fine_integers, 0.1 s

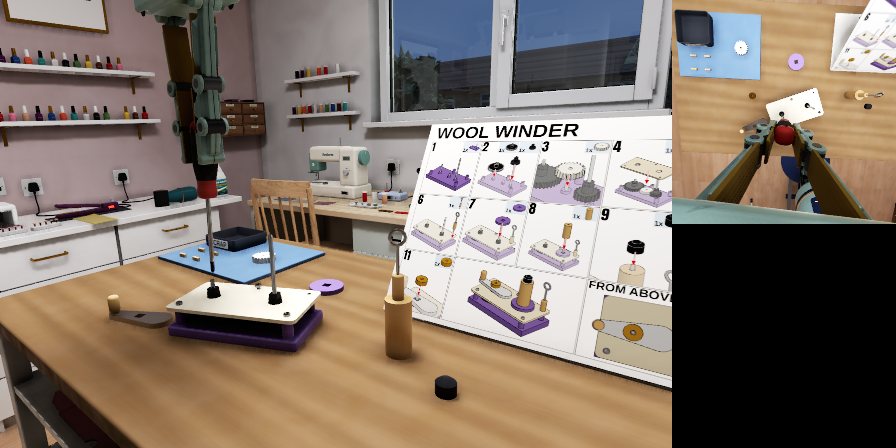R 616 140 254, 0 0 -100, -26 -97 0, 31. Base. Camera 208 -296 270, 84 49 -22, 50 -87 -4
61639,14005,25389,-31141,4128,-13,3059,0,0,0

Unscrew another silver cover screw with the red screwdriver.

60971,14456,25389,-29911,9605,-13,27,-13,13,-2
